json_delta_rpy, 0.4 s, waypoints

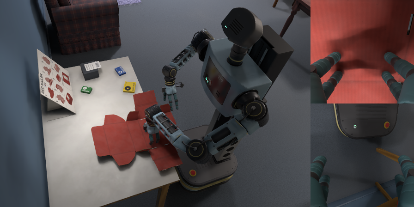R 201 -232 621, 1 38 -92, 3 92 38, 112, tips 19 -66 131, 19 66 131, -19 66 131, -19 -66 131. L 406 -23 655, 0 0 -100, 1 100 0, 68, tips 19 43 131, 19 -42 131, -19 -43 131, -19 43 131. Base. Camera 679 622 1839, -25 -57 -79, -94 34 5

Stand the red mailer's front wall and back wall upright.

{"right": {"position": {"x": -14.6, "y": 97.9, "z": -8.1}, "rotation": {"roll": -20.3, "pitch": -24.1, "yaw": 0.7}, "thumb": {"thumb_x": -0.1, "thumb_y": 0.5, "thumb_z": 0.5}, "index": {"index_x": 0.0, "index_y": -0.4, "index_z": 0.4}, "middle": {"middle_x": 0.0, "middle_y": 0.1, "middle_z": 0.0}, "ring": {"ring_x": 0.0, "ring_y": 0.1, "ring_z": 0.1}}, "left": {"position": {"x": -0.6, "y": 1.1, "z": -7.5}, "rotation": {"roll": 0.1, "pitch": 0.0, "yaw": 0.0}, "grip": 0.58, "thumb": {"thumb_x": 0.0, "thumb_y": -1.6, "thumb_z": 0.4}, "index": {"index_x": 0.0, "index_y": 1.0, "index_z": 1.0}, "middle": {"middle_x": 0.0, "middle_y": -0.6, "middle_z": 0.1}, "ring": {"ring_x": 0.0, "ring_y": 1.0, "ring_z": 0.0}}}
